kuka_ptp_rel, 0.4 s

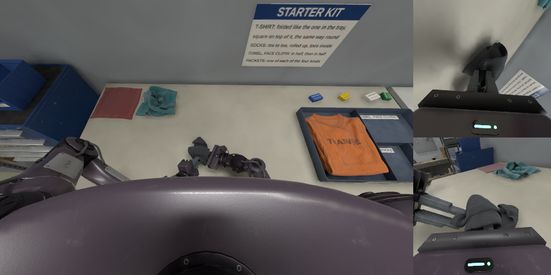R joints -17 9 -12 90 -52 -1 172, 368 40 47, 37 89 -28, 91 -40 -6, 4. L joints 46 34 -139 114 74 -44 -23, 317 46 61, 74 -38 -56, 65 18 73, 15. Torso joints 842. Base. Head 0 63. Camera 116 1 713, 45 0 -89, 0 -100 0

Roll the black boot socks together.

R: PTP_REL {A1 0.05, A2 -0.02, A3 -0.02, A4 -0.11, A5 0.02, A6 0.02, A7 -0.04}
R: GRIP(2.0)
L: PTP_REL {A1 -3.84, A2 7.60, A3 4.59, A4 7.51, A5 -2.99, A6 2.23, A7 -5.54}
L: GRIP(29.3)
